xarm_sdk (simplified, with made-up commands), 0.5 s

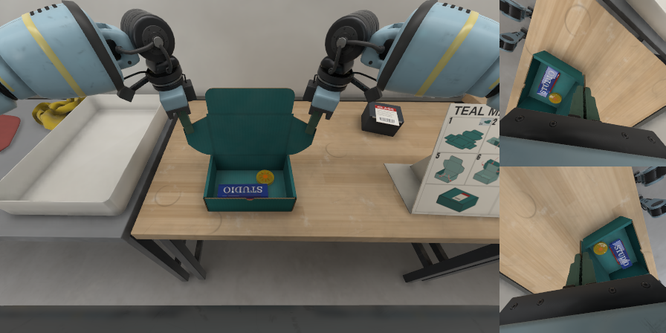R 586 -158 995, 4 10 -99, -94 34 0, 2. L 587 158 996, 4 -9 -100, 94 33 0, 2. Base. Head 0 50. Camera 186 0 1317, 64 0 -77, 0 -100 0
right.set_servo_cartesian([586.5, -158.0, 995.2, 180.0, 6.0, -109.9])
right.set_gripper_position(15)
left.set_servo_cartesian([586.6, 158.2, 996.4, 179.8, 5.7, 109.2])
left.set_gripper_position(15)
base.move(0.0, 0.0, 0.0)
head.move(0.0, 50.0)

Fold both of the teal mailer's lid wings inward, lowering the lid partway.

right.set_servo_cartesian([570.3, -147.7, 995.2, 179.6, 5.8, -133.2])
right.set_gripper_position(22)
left.set_servo_cartesian([570.1, 147.1, 995.4, 179.7, 5.7, 132.8])
left.set_gripper_position(22)
base.move(0.1, 0.0, 0.0)
